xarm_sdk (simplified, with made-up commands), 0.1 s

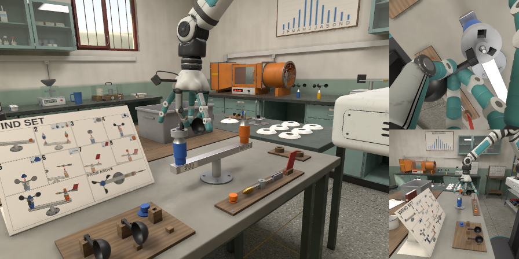R 574 183 235, 1 9 -100, 18 -98 -8, 2, tips 0 -8 145, 89 -29 145, 5 8 147, -6 7 148, -99 -32 141. Base. Camera -9 616 380, 77 -60 -22, -62 -79 -3
arm.set_servo_cartesian([574.4, 183.4, 235.1, -175.3, -1.7, 10.1])
arm.set_gripper_position(11)
arm.move_thumb(0.0, -8.4, 145.3)
arm.move_index(89.3, -29.1, 144.9)
arm.move_middle(5.4, 7.6, 147.0)
arm.move_ring(-5.8, 7.2, 147.5)
arm.move_little(-99.1, -32.2, 140.6)
base.move(0.0, 0.0, 0.0)

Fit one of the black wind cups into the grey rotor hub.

arm.set_servo_cartesian([573.5, 182.2, 231.4, -175.3, -1.7, 10.1])
arm.set_gripper_position(55)
arm.move_thumb(0.0, 12.5, 130.3)
arm.move_index(90.0, -29.3, 144.9)
arm.move_middle(-7.3, -10.0, 132.4)
arm.move_ring(8.4, -11.2, 132.2)
arm.move_little(-99.7, -32.9, 140.4)
base.move(0.2, 0.0, 0.0)
